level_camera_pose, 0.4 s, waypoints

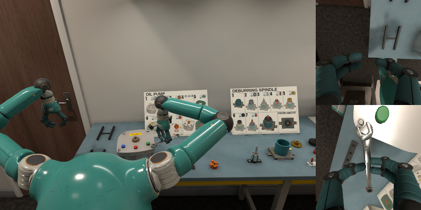R -5 692 907, 2 100 1, -47 0 88, 7, tips 0 -14 130, 12 11 131, -12 11 131. L -569 577 926, 1 100 1, 100 -1 -4, 26, tips 0 22 129, 12 -21 130, -12 -21 131. Base. Camera 828, -3 46 89, 100 6 0
R499673477502600501453500588007t500500500i500500500m500500500 L358644482501600501600499496026t500500500i500500500m500500500 B500500500

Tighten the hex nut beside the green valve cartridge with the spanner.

R497673475502600501453500588000t500509493i500493496m500493496 Li500501500
